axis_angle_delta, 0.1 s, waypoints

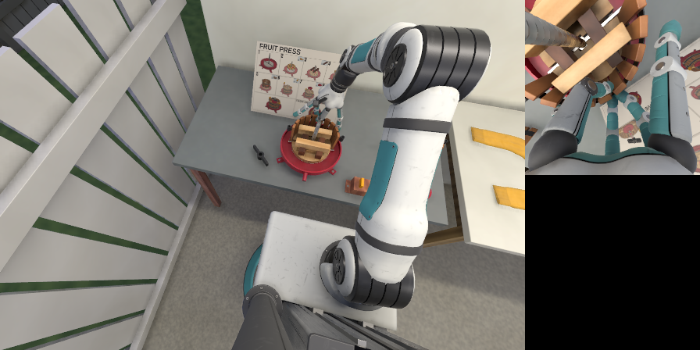R 629 118 144, -9 20 -98, 100 1 -9, 5, tips 0 -10 146, 95 -31 143, 6 9 146, -6 9 146, -89 -29 146. Base. Camera 2 202 843, 41 10 -91, 24 -97 0

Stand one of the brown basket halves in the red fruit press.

position: 0.0 0.0 0.0; rotation: -0.22 0.96 0.18 0.1; gripper: 0.0; thumb: 0.0 0.8 -0.5; index: 0.1 0.0 -0.1; middle: -0.4 -0.6 -0.4; ring: 0.4 -0.7 -0.4; little: -0.1 0.0 -0.1
base: 0.0 0.0 0.0
